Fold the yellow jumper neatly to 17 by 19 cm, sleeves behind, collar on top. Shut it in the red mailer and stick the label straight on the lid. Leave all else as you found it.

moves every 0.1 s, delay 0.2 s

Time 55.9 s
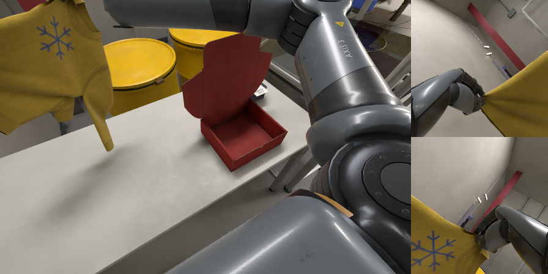C553 R413535382443574536438433540000t516543621i524558625m506558625r487552621e543533340 L373535320446574540559567455000t519456621i525440625m506442625r487447621e374530209 E471553

R497499497 L498500496500499500500e502496496
R497500497500499500500 L498500497
R497500498 L498500497500499500500
hold
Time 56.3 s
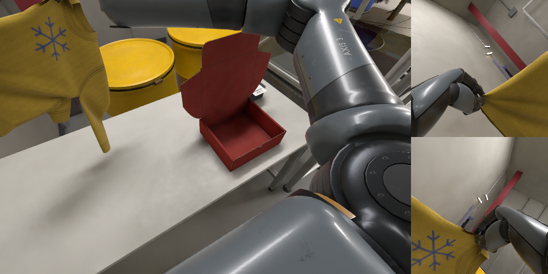C553 R411535381443574536437433539000t516543621i524558625m506558625r487552621e542532339 L372535319445574539560567456000t519456621i525440625m506442625r487447621e375529207 E471553

hold
hold
hold
hold
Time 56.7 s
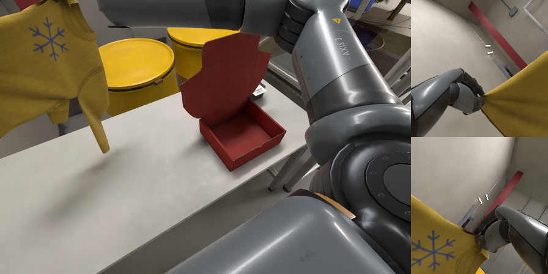C553 R411535381443574535437433539000t516543621i524558625m506558625r487552621e541532339 L372535318445574539560567457000t519456621i525440625m506442625r487447621e375529207 E471553

E514497
E542492
E576485
E602480
E610479
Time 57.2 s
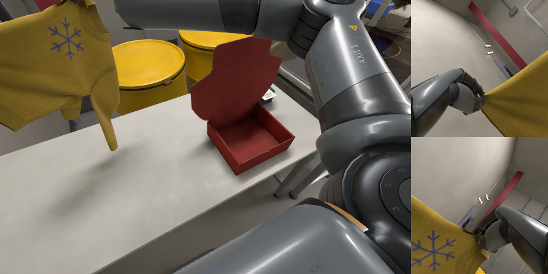C551 R432535391448574543443433548000t516543621i524558625m506558625r487552621e556532332 L385535335451574546554567449000t519456621i525440625m506442625r487447621e372529224 E479551

E598481
E568487
hold
hold
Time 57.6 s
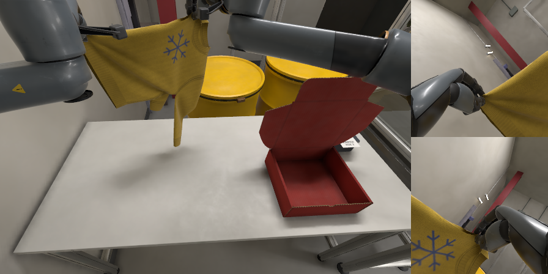C546 R503537403471574560468433567000t516543621i524558625m506558625r487552621e591534298 L437537371474574562528567431000t519456621i525440625m506442625r487447621e380531275 E504546

hold
hold
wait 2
R504499503500502500500 L501500508500502500500
R507499507501504500500 L502500517501504500500
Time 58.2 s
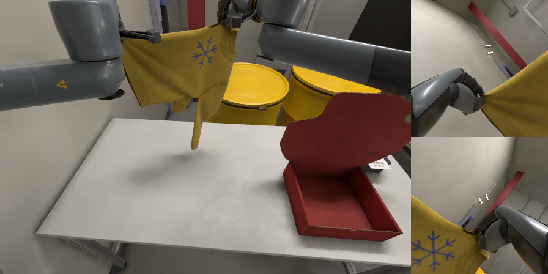C546 R512537402474574562471433568000t516543621i524558625m506558625r487552621e594534293 L444537374478574563524567430000t519456621i525440625m506442625r487447621e382531281 E507546

R508500509501505500500 L502500521501504500500
R508501510501505500500 L501500522501504500500
R508500510501506501500 L502500522501505500500
R508499509502506501500 L502500522502505500500
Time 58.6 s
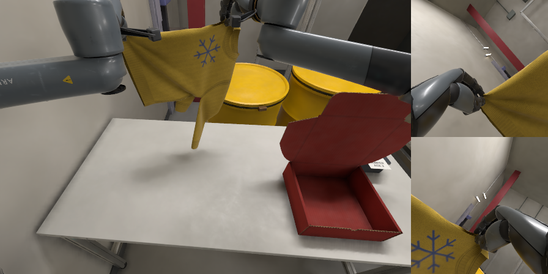C546 R515537405478574564475432569000t516543621i524558625m506558625r487552621e593535294 L445537381481574565521568429000t519456621i525440625m506442625r487447621e383532284 E507546

R508499509502506500500 L503500523502506500500
R509499510501506500500 L503500525502506500500
R509500510501506500500 L503500526502506500500
R508500510502507500500 L502500526502506500500e506502509
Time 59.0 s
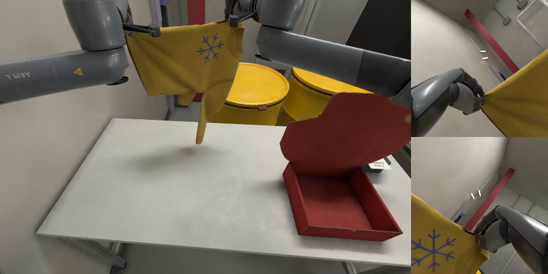C546 R518537410483572567482431570000t516543621i524558625m506558625r487552621e592537296 L446537391486572567515569429000t519456621i525440625m506442625r487447621e385535288 E507546

R509500510502507500500 L503500526502506500500
R509500510501507501500 L503499527502506500500
R509501511501507500500 L504500530501506500500
R510502512501507500500 L505502533501506500500
